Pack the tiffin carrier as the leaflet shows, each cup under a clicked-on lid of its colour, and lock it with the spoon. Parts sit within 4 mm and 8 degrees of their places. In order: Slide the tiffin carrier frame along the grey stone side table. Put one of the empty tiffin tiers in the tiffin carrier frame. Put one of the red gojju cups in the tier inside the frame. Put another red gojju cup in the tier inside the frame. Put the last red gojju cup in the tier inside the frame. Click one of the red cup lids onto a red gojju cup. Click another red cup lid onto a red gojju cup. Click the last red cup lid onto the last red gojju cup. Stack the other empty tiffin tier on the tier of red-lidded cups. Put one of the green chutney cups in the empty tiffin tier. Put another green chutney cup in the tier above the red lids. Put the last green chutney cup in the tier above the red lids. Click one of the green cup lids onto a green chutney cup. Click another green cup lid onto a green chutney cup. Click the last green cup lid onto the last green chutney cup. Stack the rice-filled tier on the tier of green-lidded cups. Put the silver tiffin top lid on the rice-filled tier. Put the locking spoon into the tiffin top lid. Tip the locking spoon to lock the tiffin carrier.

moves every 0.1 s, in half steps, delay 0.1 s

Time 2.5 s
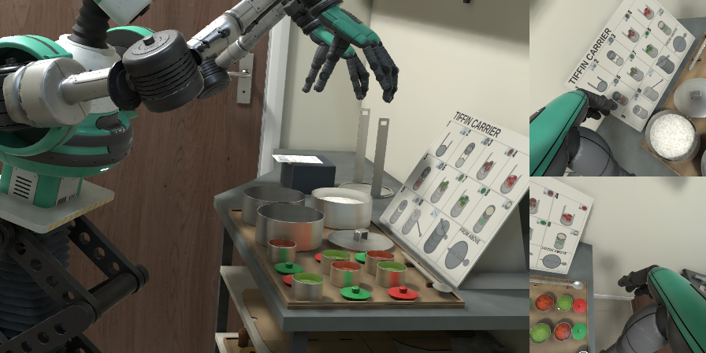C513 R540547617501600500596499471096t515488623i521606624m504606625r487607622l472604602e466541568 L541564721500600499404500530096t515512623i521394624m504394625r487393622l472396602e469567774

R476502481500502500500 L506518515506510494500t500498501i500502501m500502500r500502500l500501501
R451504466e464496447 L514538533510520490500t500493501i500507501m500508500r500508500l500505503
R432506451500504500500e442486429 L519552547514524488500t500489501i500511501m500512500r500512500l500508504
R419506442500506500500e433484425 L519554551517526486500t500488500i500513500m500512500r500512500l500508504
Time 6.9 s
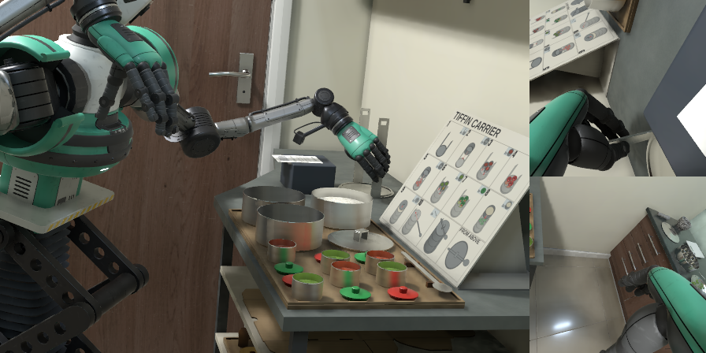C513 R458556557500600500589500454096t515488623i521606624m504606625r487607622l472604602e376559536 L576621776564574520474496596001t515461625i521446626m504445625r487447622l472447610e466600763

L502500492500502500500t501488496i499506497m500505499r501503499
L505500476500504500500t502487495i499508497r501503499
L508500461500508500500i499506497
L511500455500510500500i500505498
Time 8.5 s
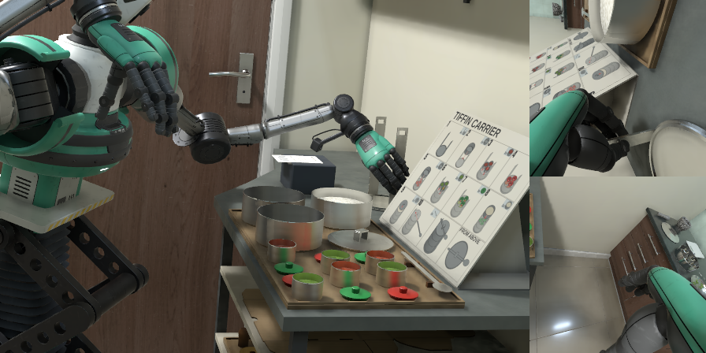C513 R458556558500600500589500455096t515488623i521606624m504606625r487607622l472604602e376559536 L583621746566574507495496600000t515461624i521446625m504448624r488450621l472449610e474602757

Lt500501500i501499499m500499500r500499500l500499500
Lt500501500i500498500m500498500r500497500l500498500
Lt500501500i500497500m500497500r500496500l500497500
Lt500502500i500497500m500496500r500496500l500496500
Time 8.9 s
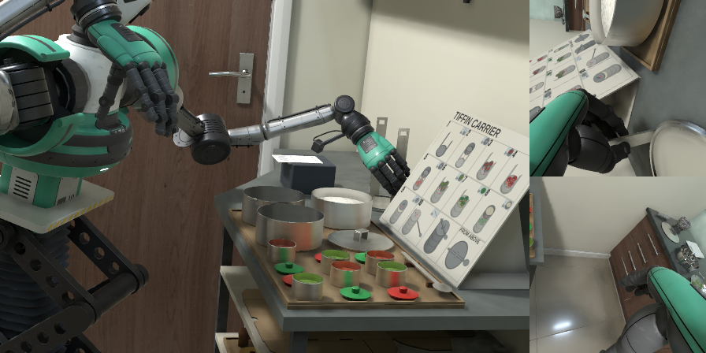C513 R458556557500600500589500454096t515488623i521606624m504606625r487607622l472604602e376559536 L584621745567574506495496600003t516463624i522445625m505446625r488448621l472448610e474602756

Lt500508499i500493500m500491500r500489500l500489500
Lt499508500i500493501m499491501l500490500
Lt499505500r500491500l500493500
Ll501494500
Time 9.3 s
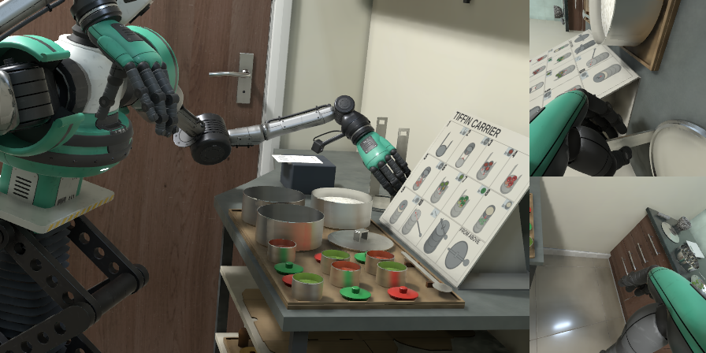C513 R458556557500600500589500454096t515488623i521606624m504606625r487607622l472604602e376559536 L584621745567574506495496600018t515470624i522437625m504437625r488438621l472438610e474602756

hold
Li499499500
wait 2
Lt500498501i500503500m500503500r500502500l500503500
Lt500496500i500505500m500505500r500504500l500506500
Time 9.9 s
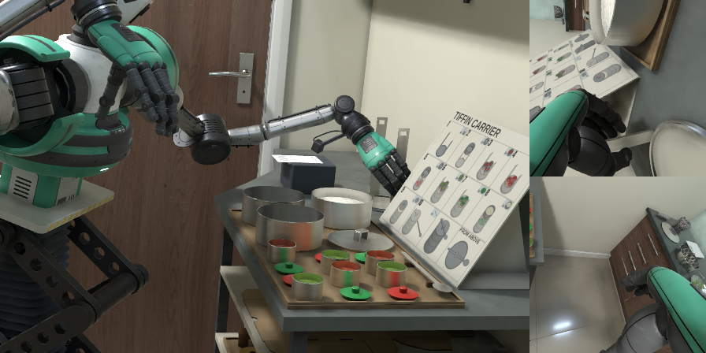C513 R458556557500600500589500455096t515488623i521606624m504606625r487607622l472604602e376559536 L584621745567574506495496600020t515471624i521436625m504436625r488435621l473433610e474602756

Lt500496500i500505500m500505500
Lt500495500i500505500m500505500r500504500l500506500
Lt500496500i500505500m500505500r500504500l500506500
Lt500496500i500506500m500505500r500504500l500506500
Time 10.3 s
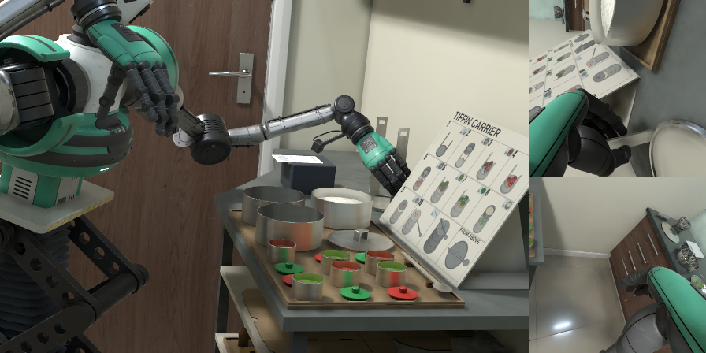C513 R458556557500600500589500455096t515488623i521606624m504606625r487607622l472604602e376559536 L584621745567574506495496600010t515466624i521441626m504441625r488439621l473439610e474602756

Lt500495500i500506500m500506500r500504500l500506499
Li500505500m500505500r500504500
Lt500499500i500502500m500501500r500504500
Lt501495498i500505498m500501499r500509500l500504500
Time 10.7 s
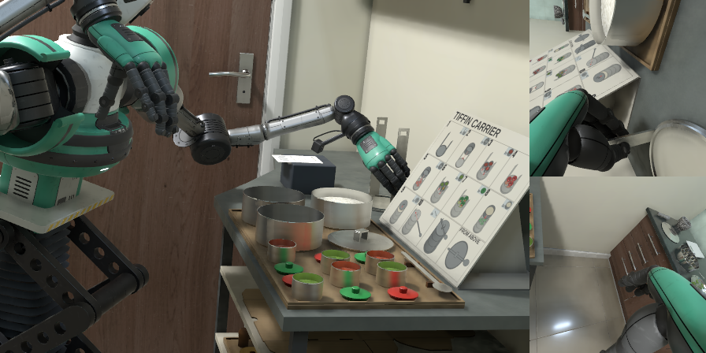C513 R458556557500600500589500455096t515488623i521606624m504606625r487607622l472604602e376559536 L584621745567574506495496600001t515463625i521446626m504448626r488444621l472447609e474602756

Lt501489496i500507497m500502498
Lt501486494i499509496m500503498
Lt501487495
L490500499500498500500t501486495i499510496m501503498
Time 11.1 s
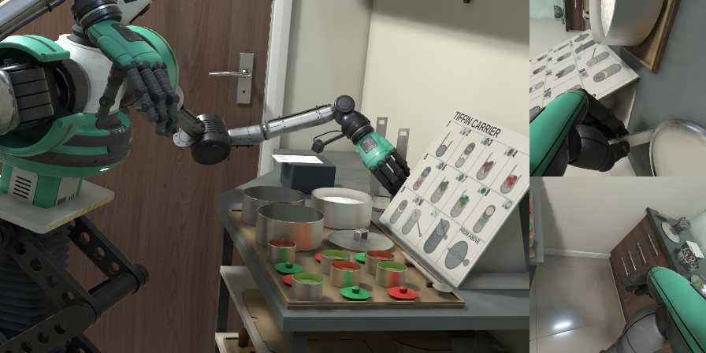C513 R458557557500600500589500454096t515488623i521606624m504606625r487607622l472604602e376559536 L584621745567574506495496600000t515461624i521447626m504449625r488452622l472450609e474602756

L479498496500496500500m501503499r500502499
L472498495501496502500
L473498497500496500500t501490497i500507498m500503499
L484498500500496500500t500496499i500502499m500501499r500501500
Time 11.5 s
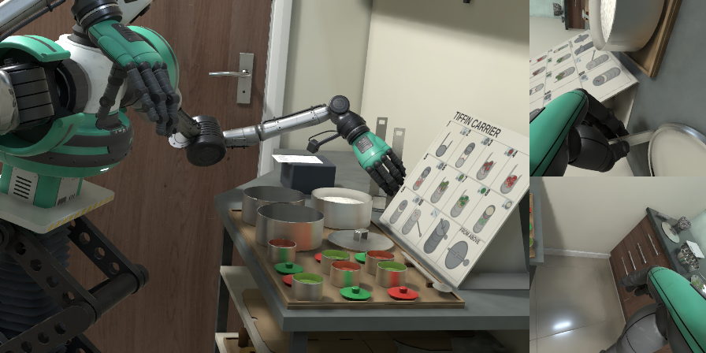C513 R458557557500600500589500454096t515488623i521606624m504606625r487607622l472604602e376559536 L580621745567574508493496600000t515461624i521448626m504448625r487451622l472451609e470604758

Lt500500499i500499500m500500499r501500500l500499500
Lt500501500i499498500m500499500r500499500l500498500
Lt500501500i499497500m500498500r500498499l500497500
Lt500502500i500497500m500498500r500497500l500497500
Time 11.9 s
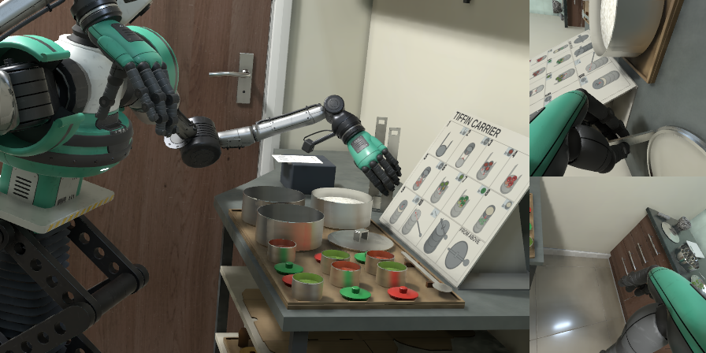C513 R458557557500600500589500455096t515488623i521606624m504606625r487607622l472604602e376559536 L578621745566574509491496600001t515463624i521446626m504447625r487450623l472450609e468605758

Lt500505500i500493500m500492500r500493500l499495500
Lt500508500i500491500m500490500r501485500l500486500
L499500498t500506500r500488500
Lr500493499
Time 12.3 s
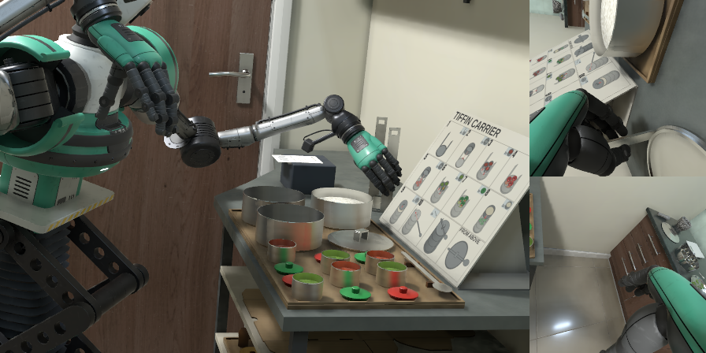C513 R458556557500600500589500455096t515488623i521606624m504606625r487607622l472604602e376559536 L578621745566574509491496600013t515468624i521440626m504440625r487442622l472443609e468605758

Ll500496500
hold
Ll500499500
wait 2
L476494498
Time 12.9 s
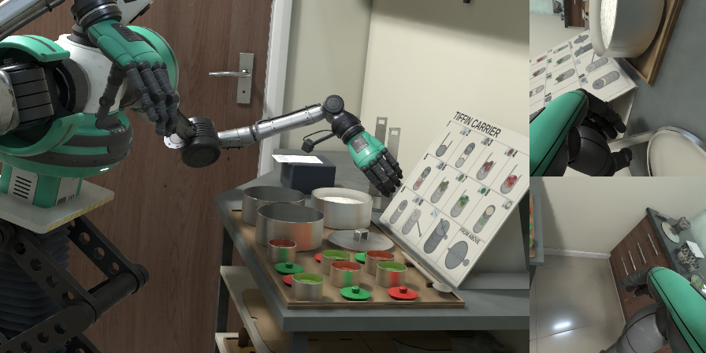C513 R458556557500600500589500455096t515488623i521606624m504606625r487607622l472604602e376559536 L578621745566574509491496600020t515471624i521436626m504436625r487435621l472433609e468605758

L451490495
L440484495
L440478495
L440466495
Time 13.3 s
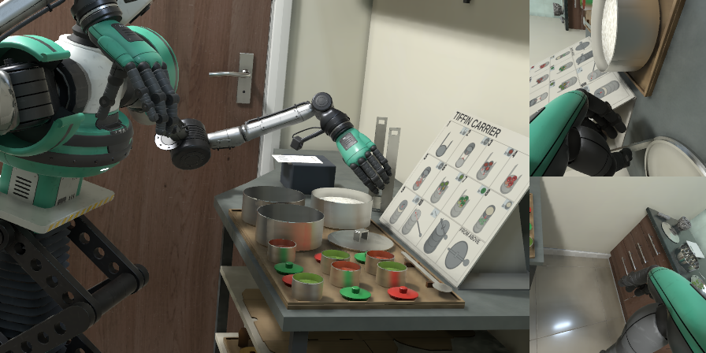C513 R458556557500600500589500455096t515488623i521606624m504606625r487607622l472604602e376559536 L570619744567574509491496600020t515471624i521436626m504436625r487435621l472433609e461607760

L442456494
L453456494
L467466498
L484482500
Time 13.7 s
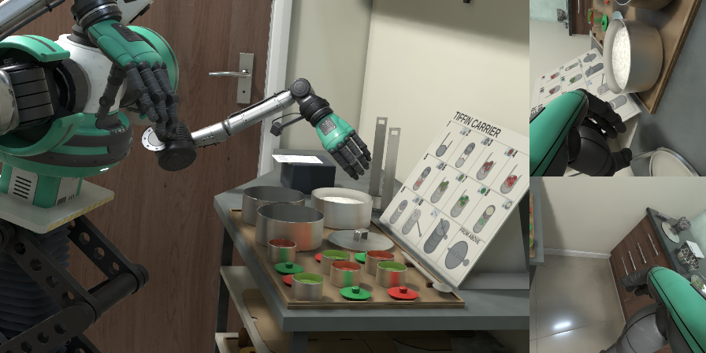C513 R458556557500600500589500455096t515488623i521606624m504606625r487607622l472604602e376559536 L558611743567574509491496599020t515471624i521436626m504436625r487435621l472433609e453609762

L496494500
hold
hold
hold
Lt500507502i501489501m500496501r500499500
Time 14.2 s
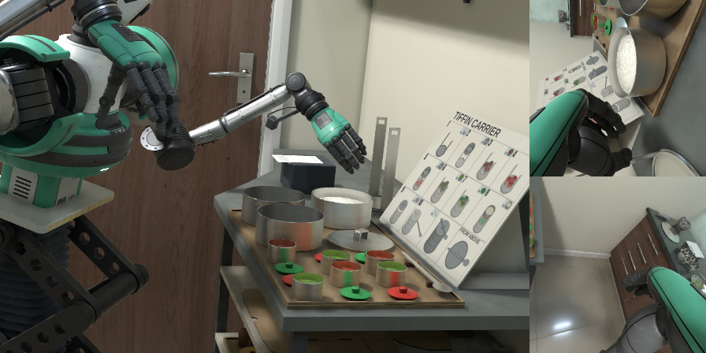C513 R458556557500600500589500455096t515488623i521606624m504606625r487607622l472604602e376559536 L556609743566574509491496600020t515471624i521436626m504436625r487435621l472433609e452609762

Lt499528502i501473499m499478501r500488502l499495501
Lt499548494i501449489m500460496r500470500l498481499
Lt501551484i500447481m500448487r500452492l495464493
Lt499539481m500458484r500450483l498455481
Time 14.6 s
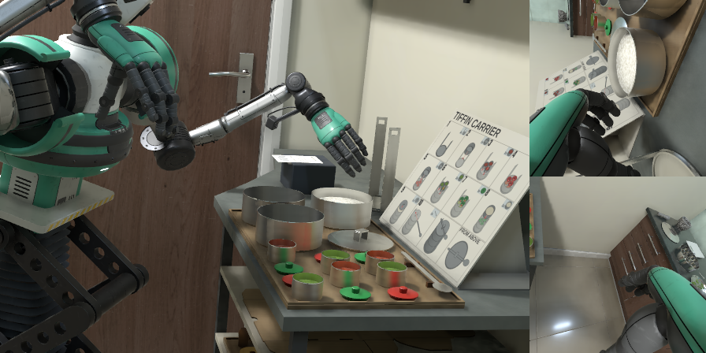C513 R458556557500600500589500455096t515488623i521606624m504606625r487607622l472604602e376559536 L556609743566574509491496600090t514507624i522397622m504406625r487414623l470421609e452609762

Lt500520486i499483489m500476488r501467485l497463477
Lt501508493m500488492l501480483
Lt501503497i500498499r500493495l501491490
L497500495
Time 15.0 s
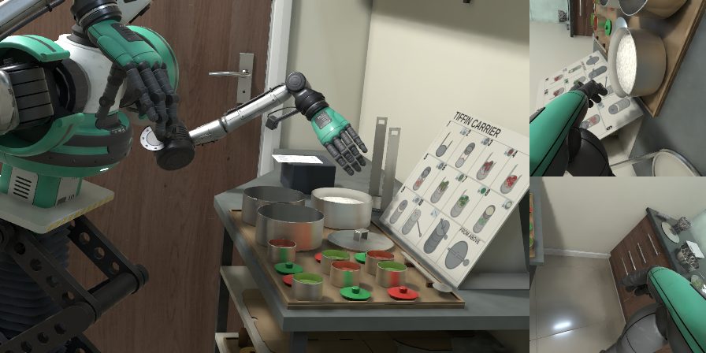C513 R458556557500600500589500454096t515488623i521606624m504606625r487607622l472604602e376559536 L556609743566574509491496600096t515536607i521371607m504371609r488373607l468378587e452609762

L488500475497496506500
L477500451493488513500
L468500426491482517500
L462500411490480519500
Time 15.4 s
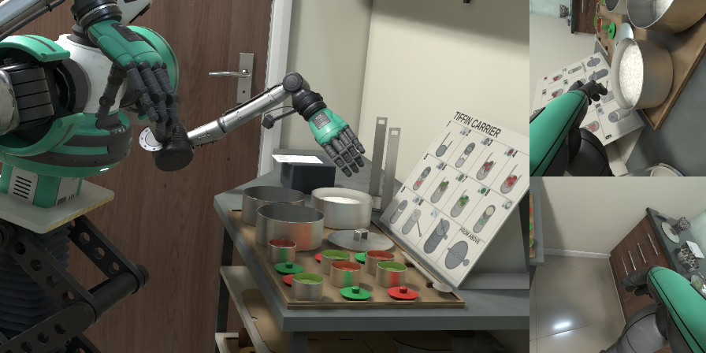C513 R458556557500600500589500454096t515488623i521606624m504606625r487607622l472604602e376559536 L553609736561578510485498599096t515537606i521370607m504370608r487369604l469375584e452609762

L460498408489478522500
L458498409488476523500
L459498411486476524500
L462500411486476524500
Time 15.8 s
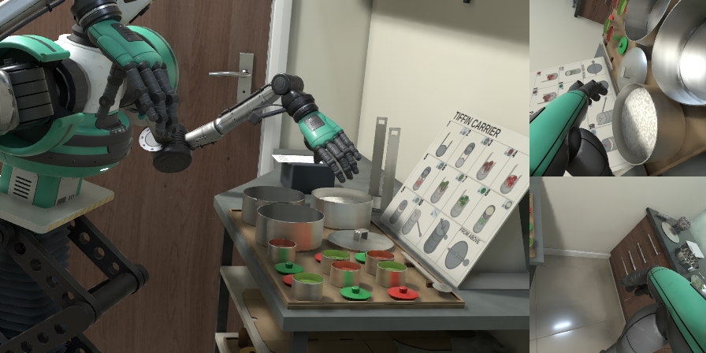C513 R458556557500600500589500454096t515488623i521606624m504606625r487607622l472604602e376559536 L543609716545588513468502595096t515537606i521370607m504370608r487369604l469375584e452610761

L463500413488476523500
L461500414487476521500e533506481
L461498414485476522500e538510474
L462500411486478524500e542508469
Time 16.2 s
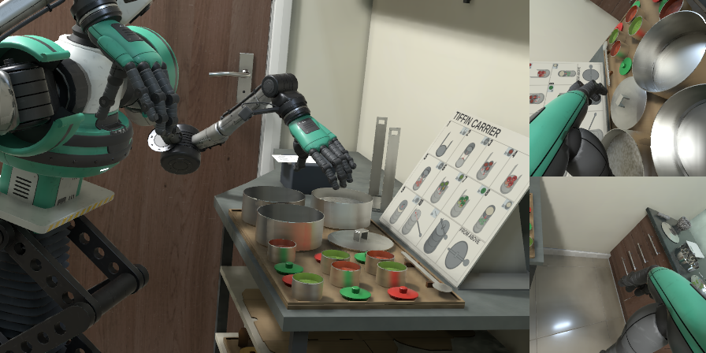C513 R458557557500600500589500455096t515488623i521606624m504606625r487607622l472604602e376559536 L534609696528596511451504587096t515537606i521370607m504370608r487369604l469375584e458610759

L462500411486478524500e545508461
L460500412487476521500e543514453
L463500418488478520500
L468500426489482518500
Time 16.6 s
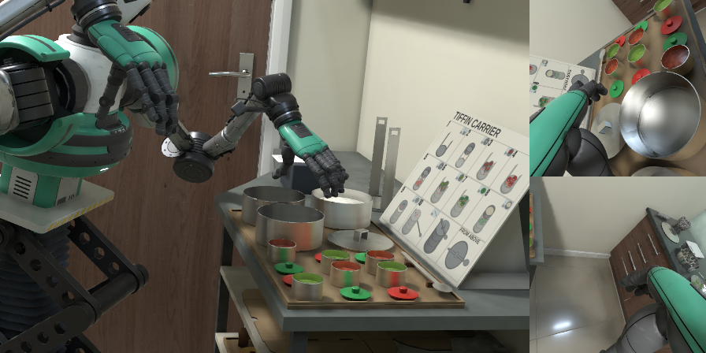C513 R458557557500600500589500454096t515488623i521606624m504606625r487607622l472604602e376559536 L525609677510599505436502577096t515537606i521370607m504370608r487369604l469375584e468612751

L475500443492486514500
L483500461493492508500
L491500480496496505500
hold
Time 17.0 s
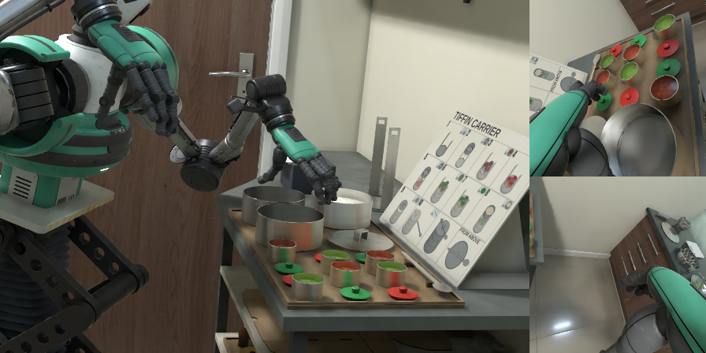C513 R458557557500600500589500455096t515488623i521606624m504606625r487607622l472604602e376559536 L520609666500600500430500571096t515537606i521370607m504370608r487369604l469375584e474614742

hold
hold
L498518501
L498538501
L498544501
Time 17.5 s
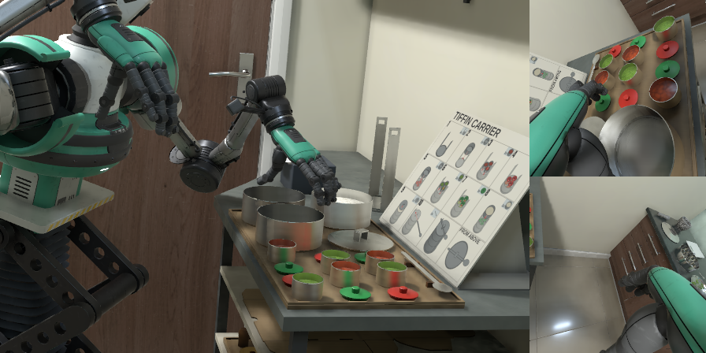C513 R458556557500600500589500455096t515488623i521606624m504606625r487607622l472604602e376559536 L520611665500600500430500571096t515537606i521370607m504370608r487369604l469375584e473615742

L500536500t500497502i500504503m500503503r500503503l501503503
L500526500t500491507i500509507m500508507r500508507l503507508
L500516500t500488509i500513510m500512510r500512510l503509510
L500506500t500490508i500512509m500512509r500512509l502508508
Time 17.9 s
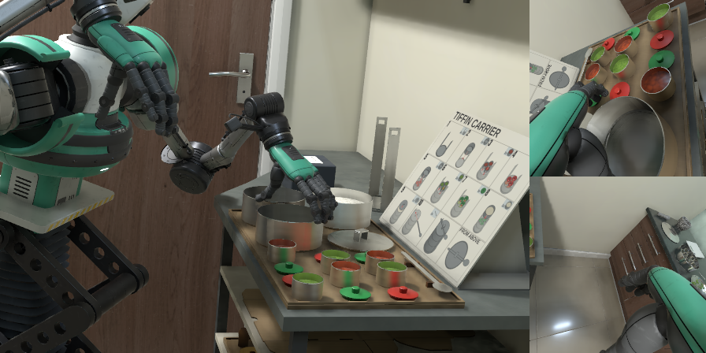C513 R458556557500600500589500454096t515488623i521606624m504606625r487607622l472604602e376559536 L519619665500600500430500571096t515534609i521374610m504373611r487372607l470378587e468617744

Li500512508m500512508r500512508l501510509
Lt501502500i500501501m500500499r500505503l500504504
Lt500499499i499503500m500500498r500501501
Lt500492503i499504501m500500498r501500500
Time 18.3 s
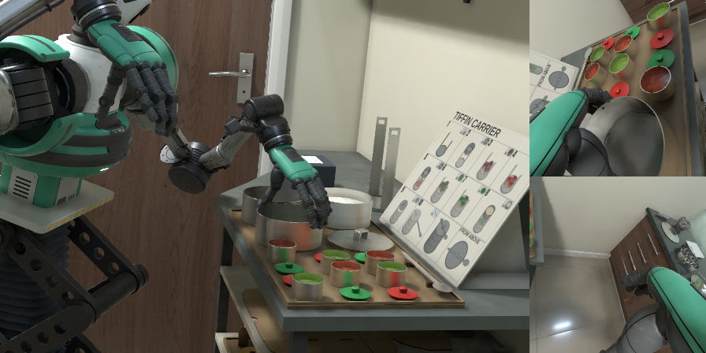C513 R458556557500600500589500454096t515488623i521606624m504606625r487607622l472604602e376559536 L520619665500600500430500571096t515529614i521382618m504382619r487386617l472389598e467617744

Lt499489505i499506502m500503501r500501500
Li500510505m500507504r500502501l499500500
Lt498491504i500512505m500509504r500503501l500503502
L502496499
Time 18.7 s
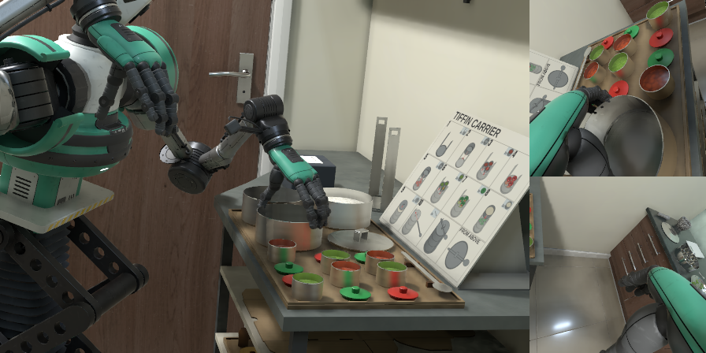C513 R458556557500600500589500455096t515488623i521606624m504606625r487607622l472604602e376559536 L519620666500600500430500571096t516524616i521381616m504381618r487384616l472390598e467617744

L500478500r501503501
L500454500t497492503
L501438502
L502430508500496500500
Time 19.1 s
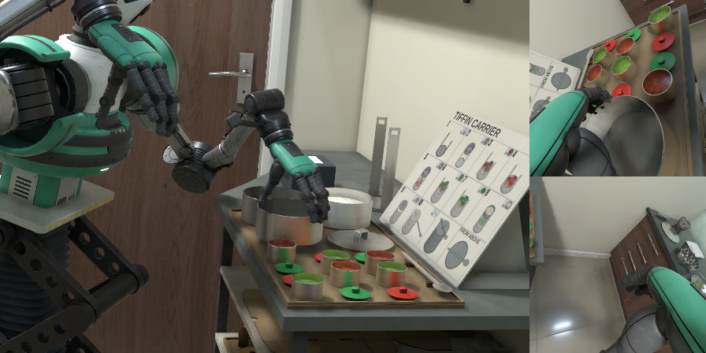C513 R458557557500600500589500455096t515488623i521606624m504606625r487607622l472604602e376559536 L520615666500600500430500571096t516524617i522382617m504381619r487385617l473395602e470616743

L507422521500490500500e550456507
L510412534500486500500t496493502i499512505m501509503r501504501e554428536
L513406543500482500500e550408552
L515406547500480500500e538402556
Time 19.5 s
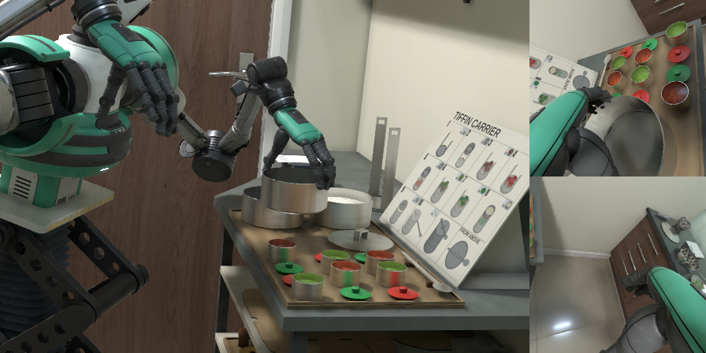C513 R458556557500600500589500455096t515488623i521606624m504606625r487607622l472604602e376559536 L521599670500600500425500567096t516524617i522382617m504381619r488385617l473395602e481606745

L519414558500478500500e516400562
L522428568500476500500e492404571
L525452582500474500500t495494501r501503501e459412582
L529478594500474500500e435434580
